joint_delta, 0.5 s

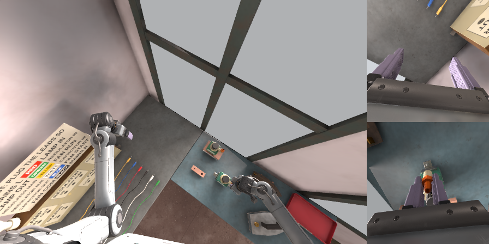R joints -9 37 -34 84 -37 -48 15, 245 -294 113, 0 0 -100, -84 54 0, 21. L joints -4 -1 19 104 2 -100 -21, 385 373 314, 0 0 -100, 0 100 0, 94. Torso joints 771. Base. Camera 215 9 1098, 36 6 -93, 16 -99 0

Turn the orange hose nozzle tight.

R407367708505550419836496 L501500499499500500500500 B500500500
